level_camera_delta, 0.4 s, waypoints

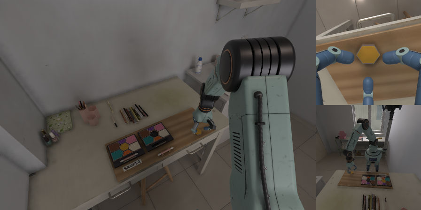R 221 648 507, 0 100 0, -98 0 22, 49, tips 0 -33 133, 28 16 133, -28 16 133. Base. Camera 1447, 0 68 73, 100 0 0

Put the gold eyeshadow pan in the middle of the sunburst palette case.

R499530500500499500499t500500500i500500500m500500500 B500500500
